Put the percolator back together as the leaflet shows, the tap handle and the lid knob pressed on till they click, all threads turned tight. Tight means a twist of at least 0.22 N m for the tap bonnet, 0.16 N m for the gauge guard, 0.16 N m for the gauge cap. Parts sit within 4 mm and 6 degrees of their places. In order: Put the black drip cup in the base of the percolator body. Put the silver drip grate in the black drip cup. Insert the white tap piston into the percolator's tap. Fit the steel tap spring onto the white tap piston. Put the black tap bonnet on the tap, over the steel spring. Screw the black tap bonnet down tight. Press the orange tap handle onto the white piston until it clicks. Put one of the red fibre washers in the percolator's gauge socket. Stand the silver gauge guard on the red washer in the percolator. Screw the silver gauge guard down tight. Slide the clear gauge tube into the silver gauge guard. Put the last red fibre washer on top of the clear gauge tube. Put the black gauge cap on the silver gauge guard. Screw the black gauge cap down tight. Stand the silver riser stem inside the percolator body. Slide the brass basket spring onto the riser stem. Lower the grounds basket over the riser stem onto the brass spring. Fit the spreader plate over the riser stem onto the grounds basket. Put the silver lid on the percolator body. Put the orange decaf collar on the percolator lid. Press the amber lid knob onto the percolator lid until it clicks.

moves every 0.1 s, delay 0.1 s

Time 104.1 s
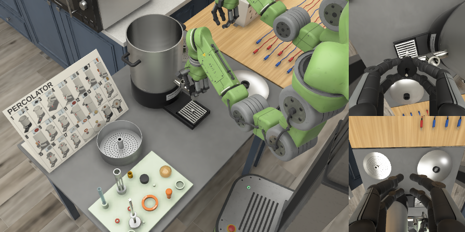C554 R559746555500600500574500433012t519486646i518514647m482514647r482486646e607702497 L527769482500600500459500591022t519519645i518481646m482483645r482519645e565723417

L499500498500526500500
Lt499484494i501524490m501519492r501478491
Li501525489m501520491r501477490
Li501525489m501520491r501477490
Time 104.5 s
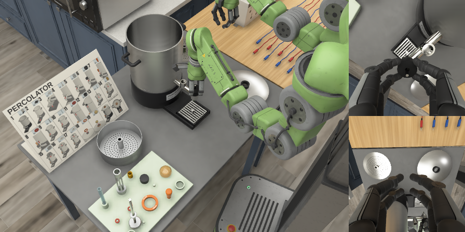C554 R559746555500600500574500433012t519486646i518514647m482514647r482486646e607702497 L527769482500600500498500600022t519519645i518481646m482483645r482519645e565724417

Lt499488495i501519492m501515494r501483493
Lt500496498i500507498m500505498r500494498
Lt500501500i500499500m500499500r500501500
Lt500501500i500499500m500499500r500501500
Lt500501500i500499500m500498500r500501500
L500497498t500502500i500498500m500498500r500501500
L500494498500497500500t500506500i500494500m500493500r500505500
L500492499500483500500t499512500i500488500m500487501r500512500
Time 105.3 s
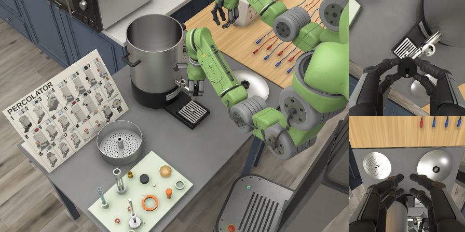C554 R559746555500600500574500433012t519486646i518514647m482514647r482486646e607702497 L527769482500600500498500600028t520522646i518479646m482480645r482522646e565724417

L500492499500467500500t499509500r500512500
L501495499500452500500r500508501
L501498499500444500500t500501501i500497501r500502501
L501499499500441500500
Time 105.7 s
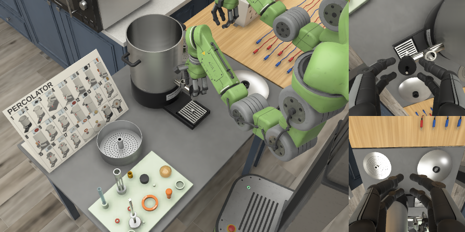C554 R559746555500600500574500433012t519486646i518514647m482514647r482486646e607702497 L526766482500600500459500591049t519533646i518468646m482468646r482533646e565721417

L500499499500441500500
L500499499500440500500
L500499501500440500500
L499499501500441500500
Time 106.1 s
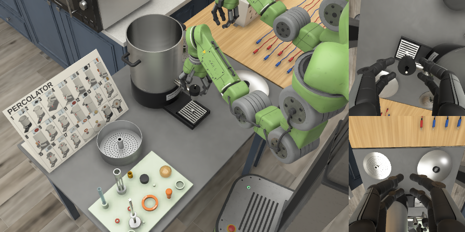C554 R559746555500600500574500433012t519486646i518514647m482514647r482486646e607702497 L527766482500600499405500530051t519533647i518466647m482467646r482533647e565717416

L499500501500441500500
L497500500500440501500e498494502
L496499500500440500500
L495499498500440500500
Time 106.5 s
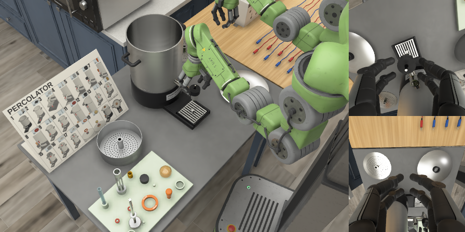C554 R559746555500600500574500433012t519486646i518514647m482514647r482486646e607702497 L526766483500600499414500449051t519533647i518466647m482467646r482533647e565713417

L495499497500440500500
L496500495500441500500
L497499493501441500500
L498499491500440501500
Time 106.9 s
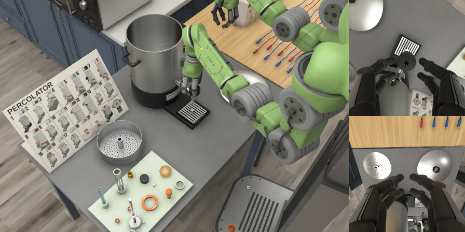C554 R559746555500600500574500433012t519486646i518514647m482514647r482486646e607702497 L524766482501600499482499402051t519533647i518466647m482467646r482533647e564709417

L500499491500441501500
L502500491500441500500
L504500491500442500500e503496494
L505502493500447500500e503504495
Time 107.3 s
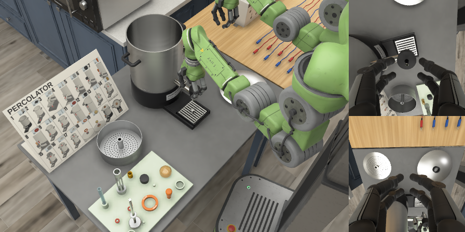C554 R559746555500600500574500433012t519486646i518514647m482514647r482486646e607702497 L523766479500600500561500421051t519533647i518466647m482467646r482533647e565705414

L506505495500456500500e503505496
L504507497500474500500e502503498
L502506498e500502499
hold
